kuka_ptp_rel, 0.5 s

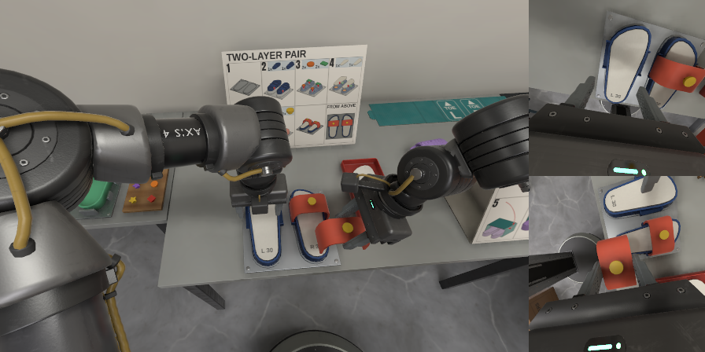R joints 106 13 -86 113 -71 13 105, 433 18 170, -1 34 -94, 100 2 0, 51. L joints 121 22 -124 108 -61 21 -7, 512 189 118, 0 0 -100, 1 -100 0, 75. Torso joints 617. Base. Camera 260 194 640, 56 -4 -83, -7 -100 0

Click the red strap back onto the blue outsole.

R: PTP_REL {A1 0.96, A2 -15.30, A3 -5.57, A4 -28.96, A5 2.48, A6 4.56, A7 -13.32}
R: GRIP(41.1)
L: PTP_REL {A1 5.26, A2 14.44, A3 -1.59, A4 4.31, A5 -6.97, A6 0.77, A7 -11.70}
